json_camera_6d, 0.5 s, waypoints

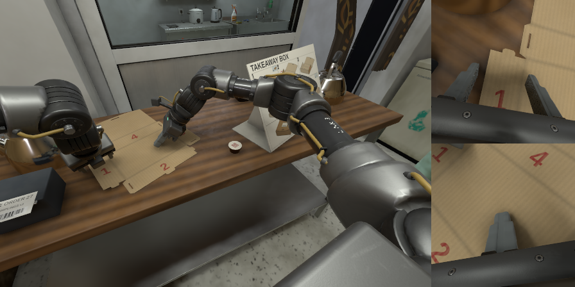R -208 -1 657, -64 65 40, -18 -64 75, 0. L -371 57 570, -36 37 86, 71 -49 51, 70. Base. Head -29 40. Camera 440, 0 -76 -65
{"right": {"position": [-0.208, -0.001, 0.657], "rotation": [-0.745, -0.409, -0.526, -0.178, -0.638, 0.749], "gripper": 0.000}, "left": {"position": [-0.371, 0.057, 0.570], "rotation": [-0.610, -0.788, 0.085, 0.706, -0.492, 0.508], "gripper": 0.070}, "base": [0.000, 0.000, 0.000], "head": [-0.501, 0.703]}

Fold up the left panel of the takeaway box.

{"right": {"position": [-0.208, 0.004, 0.661], "rotation": [-0.753, -0.405, -0.519, -0.178, -0.633, 0.753], "gripper": 0.000}, "left": {"position": [-0.362, 0.062, 0.588], "rotation": [-0.611, -0.787, 0.087, 0.706, -0.492, 0.509], "gripper": 0.070}, "base": [0.000, 0.000, 0.000], "head": [-0.501, 0.703]}
